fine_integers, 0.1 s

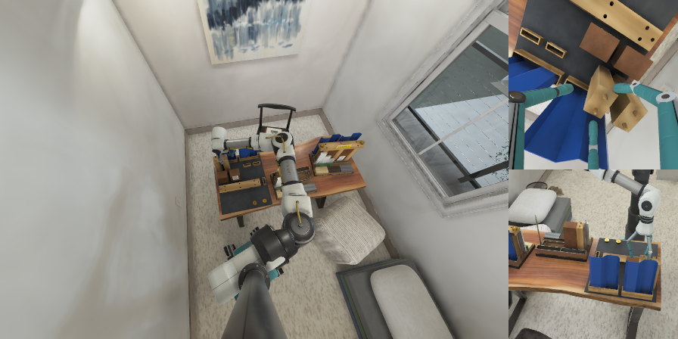R 675 -179 970, 11 -4 -99, 32 95 0, 75, tips 0 -44 200, 38 22 200, -38 22 200. Base. Camera 32 -39 2013, 39 -22 -89, -50 -86 0
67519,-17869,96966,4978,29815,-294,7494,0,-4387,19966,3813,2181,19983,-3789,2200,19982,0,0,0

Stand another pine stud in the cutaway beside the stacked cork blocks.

67592,-17813,95244,4987,29794,-292,5195,0,-3158,19966,2683,1559,19983,-2668,1578,19982,3,20,-1
